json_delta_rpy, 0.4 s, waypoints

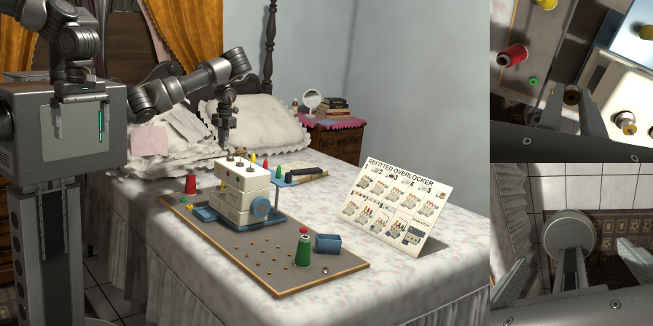R 371 -109 1223, 0 0 -100, 0 -100 0, 110. L 20 725 978, 0 0 -100, 100 -4 0, 19. Base. Camera 1430 -672 1529, -64 70 -30, 72 69 7

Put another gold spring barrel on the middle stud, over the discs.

{"right": {"position": {"x": -0.3, "y": -0.2, "z": 0.1}, "rotation": {"roll": 0.1, "pitch": 0.0, "yaw": 0.0}}, "left": {"position": {"x": 153.6, "y": -58.8, "z": 41.4}, "rotation": {"roll": -0.5, "pitch": -0.1, "yaw": -4.5}, "grip": 0.00}, "base": {"forward": 0.0, "left": -0.1, "turn_left": 0.0}}
